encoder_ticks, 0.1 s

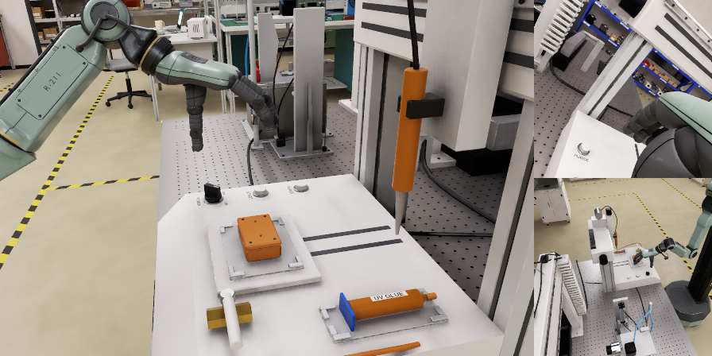R joints -19 7 125 -26 -85 25, 605 89 228, 25 -7 -96, 93 -26 26, 115, tips 19 -13 147, 27 125 149, 5 125 150, -16 126 146. Torso joints 664. Camera 526 -615 472, 17 89 -43, 98 -21 -3
1835,2126,3468,1748,1078,2331,115,19,-13,147,27,125,149,5,125,150,-16,126,146,664

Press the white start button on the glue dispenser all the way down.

done
